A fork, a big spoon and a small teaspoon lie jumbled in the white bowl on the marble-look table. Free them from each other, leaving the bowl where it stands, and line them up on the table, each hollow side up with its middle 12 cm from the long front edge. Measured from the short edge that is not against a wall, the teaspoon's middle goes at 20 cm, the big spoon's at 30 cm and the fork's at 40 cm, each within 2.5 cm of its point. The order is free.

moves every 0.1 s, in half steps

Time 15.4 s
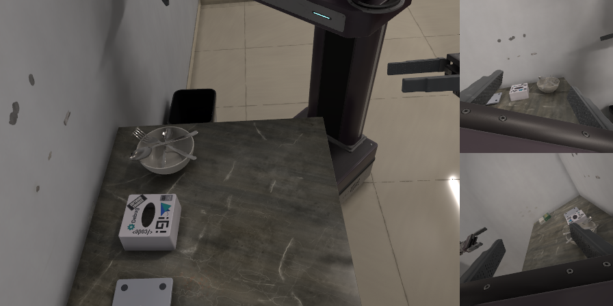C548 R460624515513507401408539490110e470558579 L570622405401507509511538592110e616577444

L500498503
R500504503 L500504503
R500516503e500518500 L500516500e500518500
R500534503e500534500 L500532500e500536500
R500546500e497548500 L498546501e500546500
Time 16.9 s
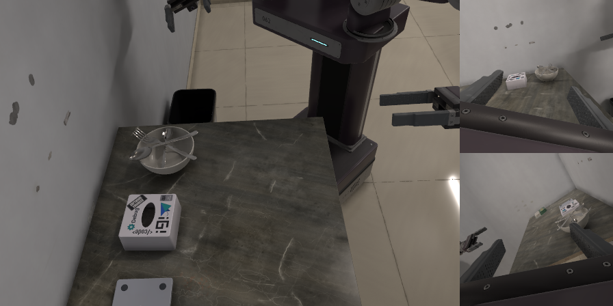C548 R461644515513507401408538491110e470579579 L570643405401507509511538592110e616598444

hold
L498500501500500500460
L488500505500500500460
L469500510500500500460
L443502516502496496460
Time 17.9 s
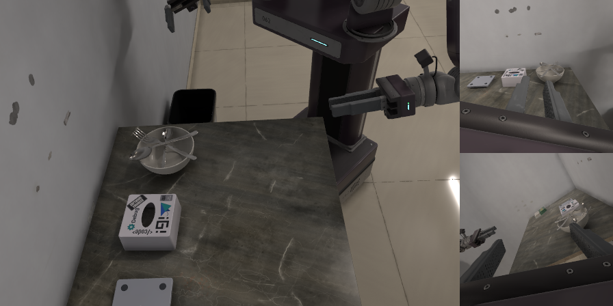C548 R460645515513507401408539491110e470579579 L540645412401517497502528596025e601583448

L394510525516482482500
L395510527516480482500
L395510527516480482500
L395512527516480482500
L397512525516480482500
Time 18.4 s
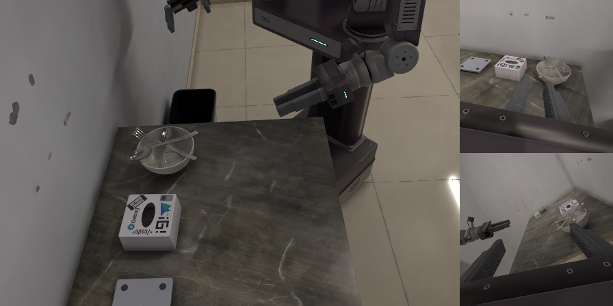C548 R460645515513507401408539491110e470579579 L512649419407534485489514598025e582571459

L401512524516480484500
L403510523516480484500
L403512523516482484500
L400512523514482483500
L398514521514480483500
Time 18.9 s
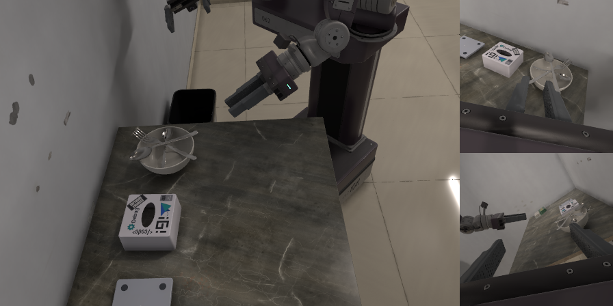C548 R460645515513507401408539491110e470579579 L488652424416549477476505597025e566567470

L397514523516480484500
L397518523516480484500
L398520521514482486500
L399522518511484488500
L415524513508490494500
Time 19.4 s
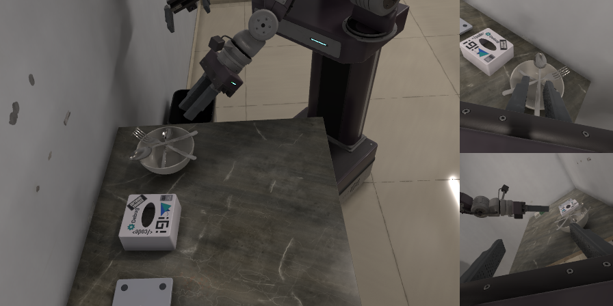C548 R460645515513507401408539491110e470579579 L461658430428563471460497592025e549572476

L439524504503494497500
L466514497
L487504497
hold
hold
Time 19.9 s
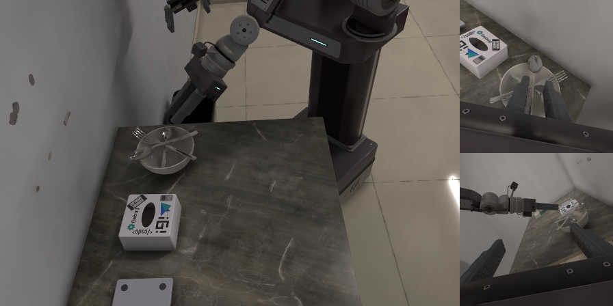C548 R460645515513507401408539491110e470579579 L452662430430564470458496591025e542577476

hold
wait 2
L503496497
hold
L504496499
hold
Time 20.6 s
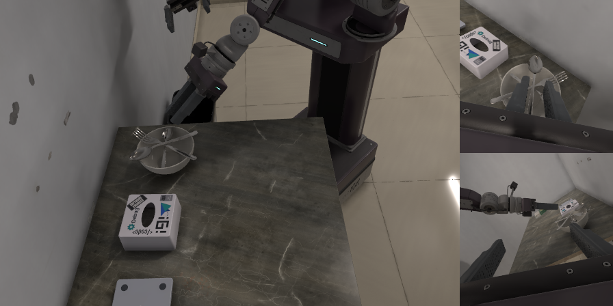C548 R460645515513507401408539491110e469579579 L452661430430564470458496591025e543577476

hold
L488514495
L470530486
L453546477
L444556473
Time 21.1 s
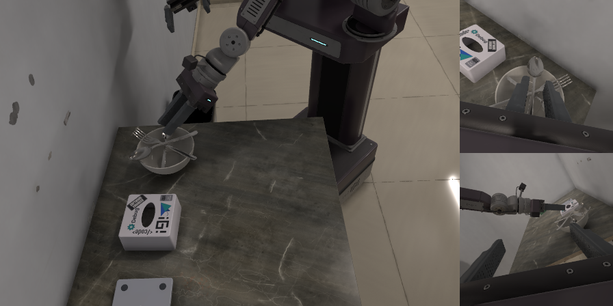C548 R460645515513507401408539491110e470579579 L445669427430565470458496591025e537584473

L453552477
L466538484
L478524489
L488518492
L495510494
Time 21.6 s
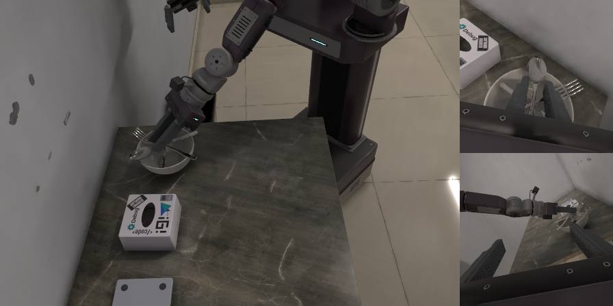C548 R460645515513507401408539491110e470579579 L437679423430565470458496591025e530597470

hold
hold
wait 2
L503498500500500500475
hold
hold
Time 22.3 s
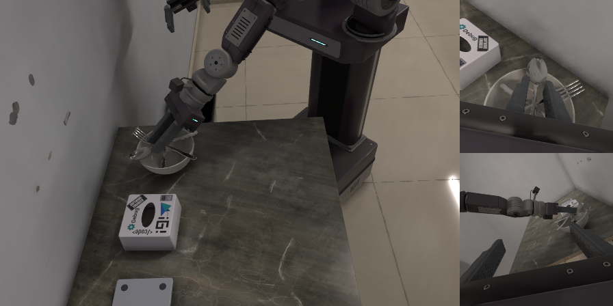C548 R460645515513507401408539491110e470579579 L437679423430564470458496591024e530598470

hold
hold
hold
L501492502
L503482500498500501500
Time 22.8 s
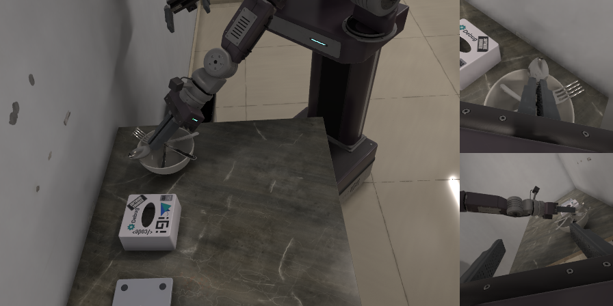C548 R460645515513507401408539491110e470579579 L437678423430564470458496591005e530597470

L504466502497500503500
L504452502497500505500
L504452502
L503462500498498504500
L502476499
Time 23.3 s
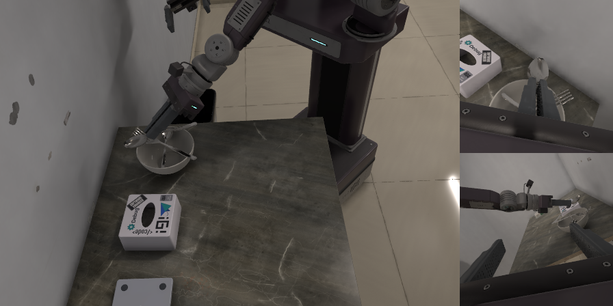C548 R460645515513507401408539490110e470579579 L437668423428561468457497590005e533591472

hold
L503496500
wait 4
L503498503
hold
hold
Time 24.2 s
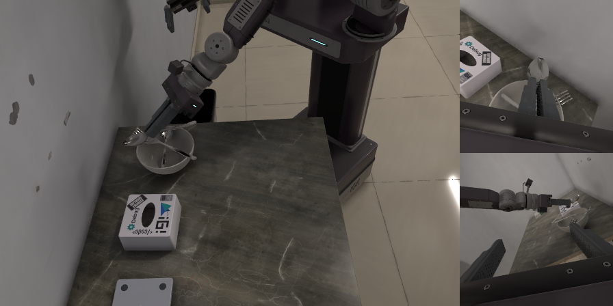C548 R460645515513507401408539491110e470579579 L437667423428561468457497590005e533591472

hold
L519498492
L540498483500502500500
L564500471500506500500
L583504463500508500500
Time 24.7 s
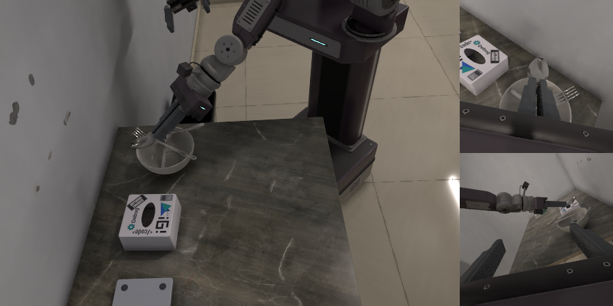C548 R460645515513507401408539490110e470579579 L444667420427561469459497591005e537588469

L592506458502510499500
L594506457502512499500
L595510458500514497500
L597512457500514497500
L597514457503514497500
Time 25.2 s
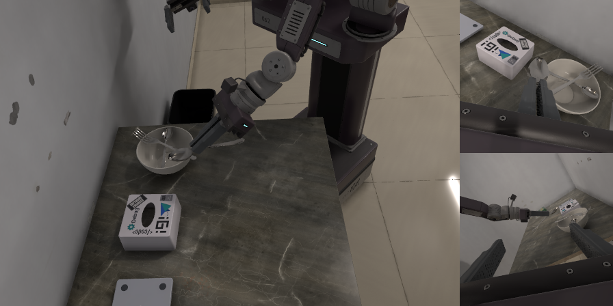C548 R460645515513507401408539490110e469579579 L468669409425562478469497595005e550583459

L595516455502514499500
L594520457500514497500
L594522457500514497500
L592524458502514499500
L591530459502514499500
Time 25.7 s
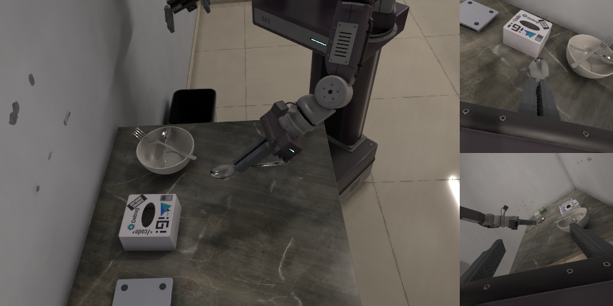C548 R460645515513507401408539490110e469579579 L493675397424563488482496598005e563588448

L586538460500512497500
L580548462500508497500
L562556472500504500500
L542558481500502500500
L521550491
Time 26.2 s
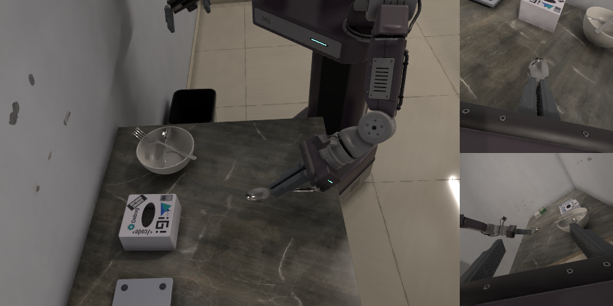C548 R460645515513507401408539491110e470579579 L511688389423564495489496599005e573600438

L507536496
L502524499
L501518502
L501510502
L501502502500500500521
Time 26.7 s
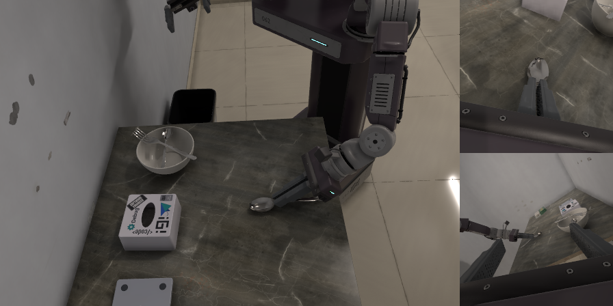C548 R460645515513507401408539491110e470579579 L512695388424564494489496599005e573606436

hold
hold
hold
hold
hold
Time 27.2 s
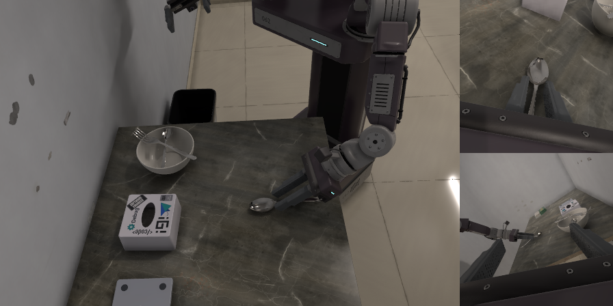C548 R460645515513507401408539491110e469579579 L512695388424565494489496599026e573606436

hold
hold
L500498503
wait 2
L500498500
hold
L501496502
L500484503
L495466504
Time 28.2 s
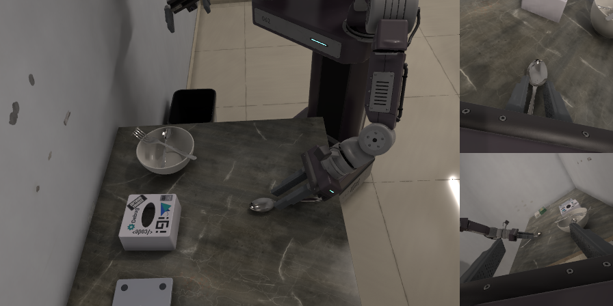C548 R460645515513507401408539491110e469579579 L512693388424565494489496599026e573605436

L485446510498502501500
L476434517498506501500
L459428529497512500500
L441428538496520501500
L429436546495526504500
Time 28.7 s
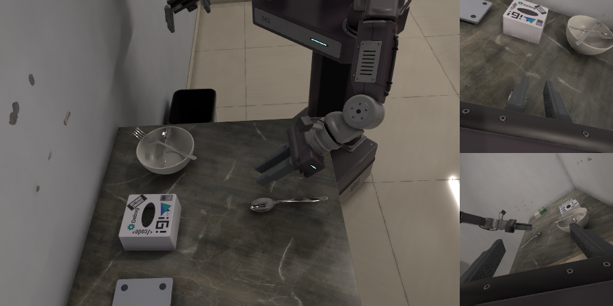C548 R460645515513507401408539491110e469579579 L503678394423564499497498600026e569594442

L424444549495526504500
L418454552495526504500
L415460554495526504500
L415470554494526502500
L415474554494526502500
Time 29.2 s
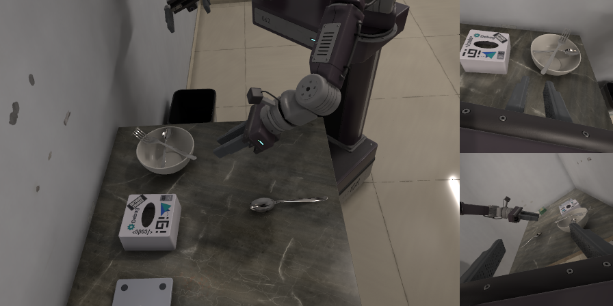C548 R460645515513507401408539491110e470579579 L478666409424563516523503597026e558592447

L414482555495526504500
L414490555495526504500
L415498551495524504500
L423504545497518503500
L443512534500510503500
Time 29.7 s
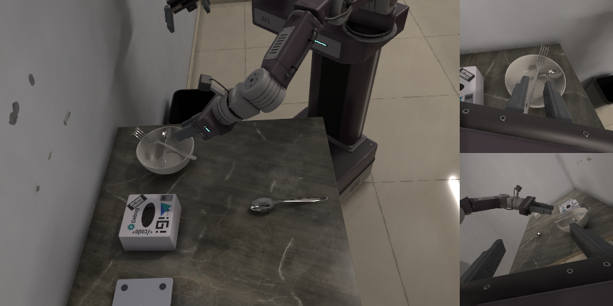C548 R460645515513507401408539491110e470579579 L456665422428563529543507590026e545603449

L461516522500504503500
L482510510
hold
L503498500
hold
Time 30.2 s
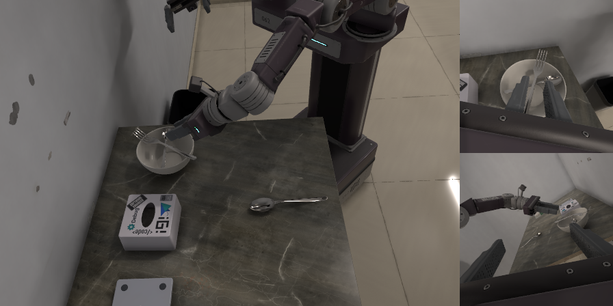C548 R460645515513507401408539491110e470579579 L453667424428562530544508590026e542607450

L500500500
L488510505
L476522512500502500500
L466536518
L463542518
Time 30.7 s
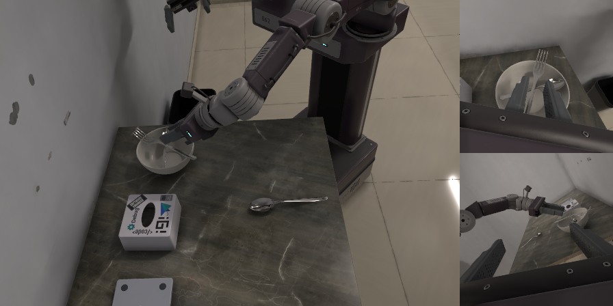C548 R460645515513507401408539491110e470579579 L447673427428563531545507589026e539614451

L470536514
L481526508
L489518506
L494514505
hold
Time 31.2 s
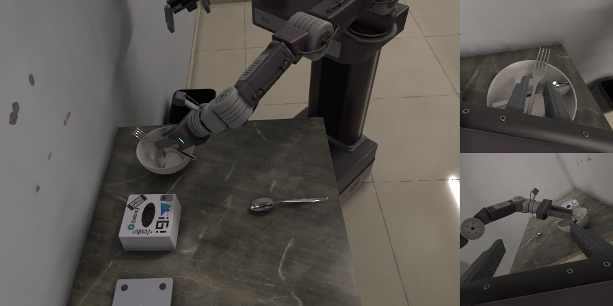C548 R460645515513507401408539491110e470579579 L442680428428562530544508589026e536626452

hold
hold
L503498500498500501474
hold
L503498500
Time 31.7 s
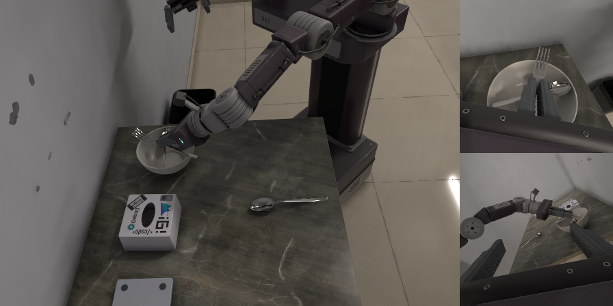C548 R460645515513507401408539491110e470579579 L442680428428562530544508589006e536625452

hold
hold
hold
L503492500
L503482500
L503468500
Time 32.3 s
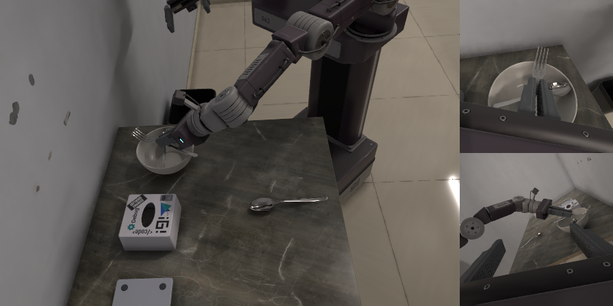C548 R460645515513507401408539491110e470579579 L442678428428562530544508589006e536625452

L504456502
L504454502
L503460503
L501472502
hold
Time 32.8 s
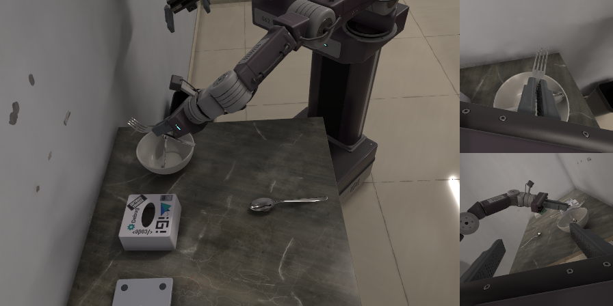C548 R460645515513507401408539491110e470579579 L442669428428563530544508589006e536618452

hold
hold
hold
hold
L506498501
hold
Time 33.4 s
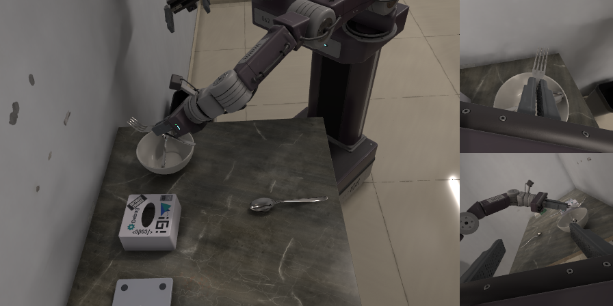C548 R460645515513507401408539491110e470579579 L442669428428562530544508589006e536618452

hold
hold
L518498488
L537498472501498502500
L557498456501494502500
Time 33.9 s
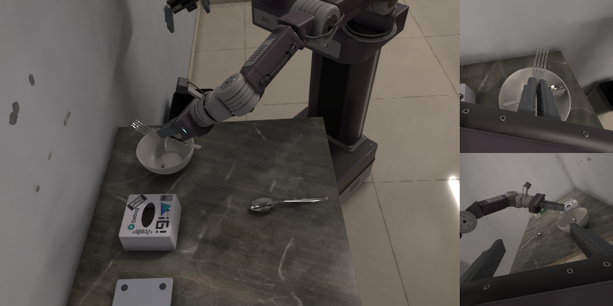C548 R460645515513507401408539490110e470579579 L447669424427562529543508590006e538616451

L571500444500488500500
L579502435500484497500
L582504430500480497500
L584506429500478500500
L584508429500476500500
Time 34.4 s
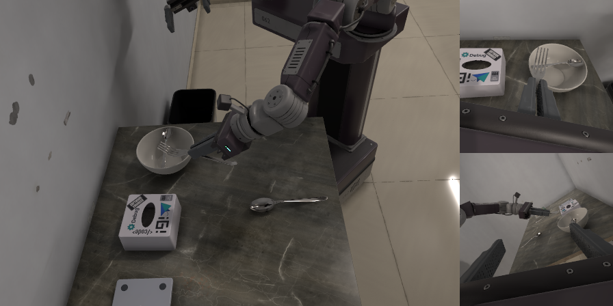C548 R460645515513507401408539490110e470579579 L467670406423562517527508596006e550605445

L584510429499478498500
L584510429499478498500
L584512429499478498500
L582514430502476499500
L582516430502476499500
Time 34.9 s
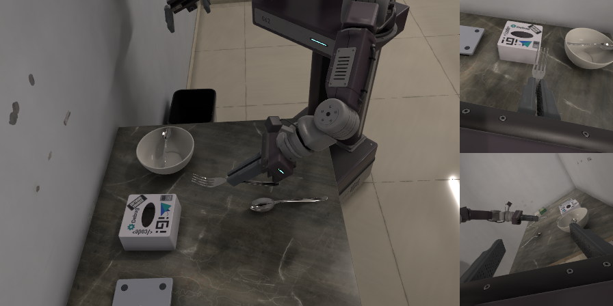C548 R460645515513507401408539490110e469579579 L487673389422562502509508599006e562602440

L582520430500478500500
L582524430499478498500
L581528431499478498500
L578538434499482498500
L571548442498486501500
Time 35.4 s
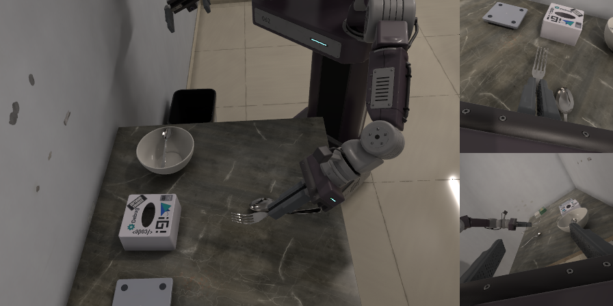C548 R460645515513507401408539491110e470579579 L510682369423563487489507599006e572609435

L553554457
L532552473500496500500
L515542487
L506532495
L501524502
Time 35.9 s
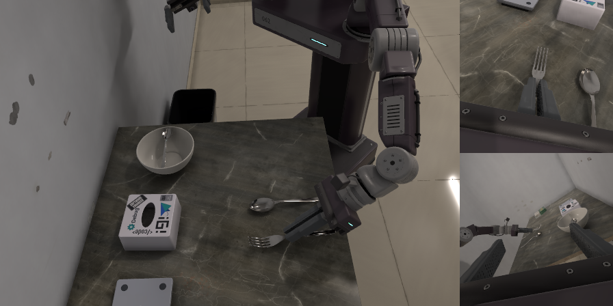C548 R460645515513507401408539491110e470579579 L516694364424563485487507599006e577625432

L501518502
L501510502
L501502502498500501520
hold
hold
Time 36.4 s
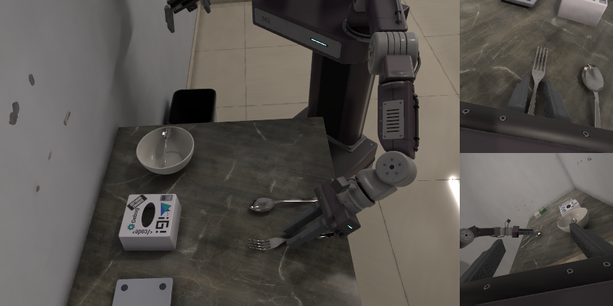C548 R460645515513507401408539491110e470579579 L517696364423562485486508599026e577627431

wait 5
L498496501
L497496503
hold
hold
hold
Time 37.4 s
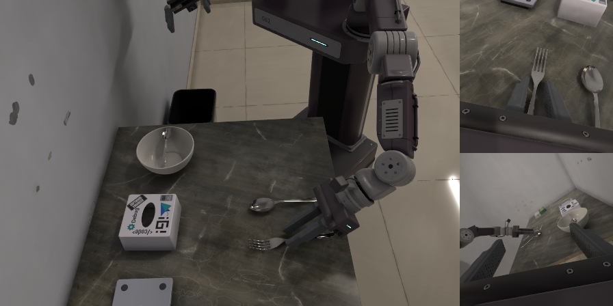C548 R460645515513507401408539491110e470579579 L516696364423562485486508599026e577627432

L500484503
L496468508
L488454520502500499500
L477444532504502499500
L464442548509500498500
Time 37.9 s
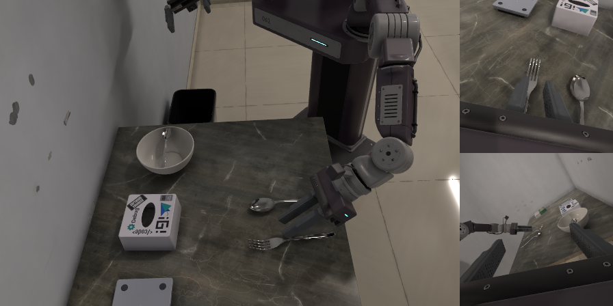C548 R460645515513507401408539491110e469579579 L514689366423563485486507599026e575615433

L454444561513494497500
L451452563516486497500
L453462559517478496500
L455470555519472495500
L456474554516470494500
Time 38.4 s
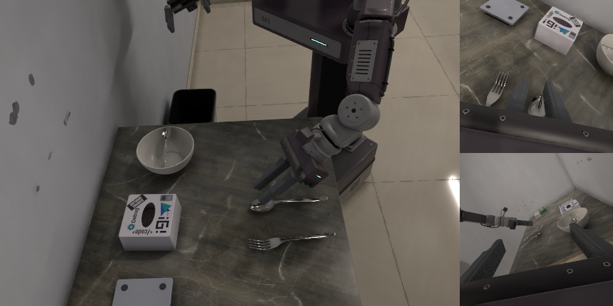C548 R460645515513507401408539491110e469579579 L502677381427566484474495596026e567593443

L456476554513468494500
L459478554511466494500
L459480554508466494500
L458482553505466493500
L457484551502464493500
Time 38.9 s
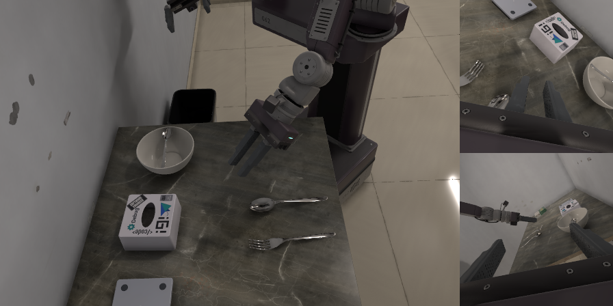C548 R460645515513507401408539491110e469579579 L489671396439573468443488581026e557580458

L459486551501464494500
L459486551501464494500
L458486553499464496500
L458488553499464498500
L458488553497464500500
